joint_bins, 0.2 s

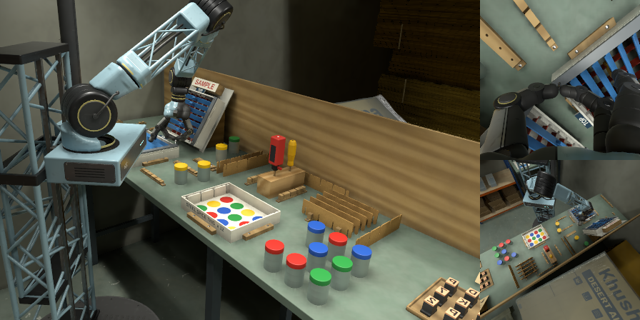R joints -32 51 54 112 -51 51 -65, 228 558 83, -6 -8 -99, -100 1 6, 1, tips 0 -15 158, 30 101 173, 0 10 160, -30 100 174. Torso joints 564. Base. Camera 480 -1136 672, 2 93 -37, 100 0 6

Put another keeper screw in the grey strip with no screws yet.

128 129 127 128 127 127 128 0 128 128 128 128 128 128 128 128 128 128 128 128 128 128 128 128
